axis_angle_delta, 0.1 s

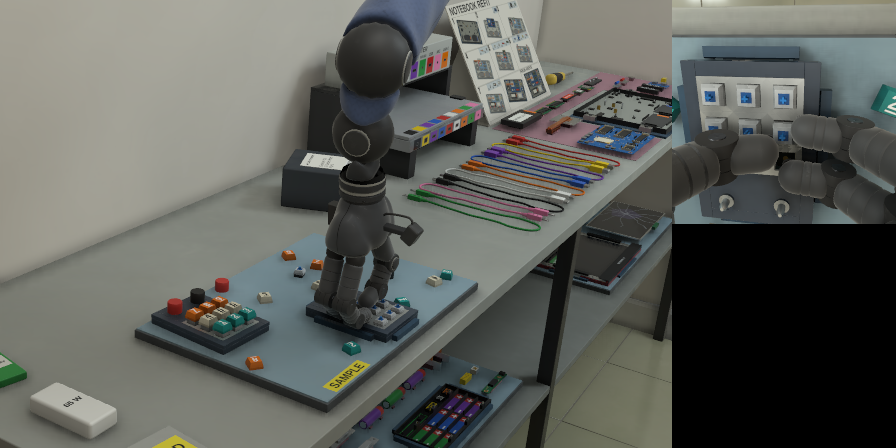R 594 127 38, 0 -13 -99, 8 99 -13, 3, tips 0 -15 159, 15 14 161, -15 8 158. Base. Camera 38 1236 654, 44 -82 -37, -86 -50 7

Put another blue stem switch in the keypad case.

position: 0.0 0.0 -0.1; gripper: 0.3; thumb: 0.0 -0.1 0.0; index: 0.0 0.1 0.0; middle: 0.0 0.1 0.0
base: 0.0 0.0 0.0
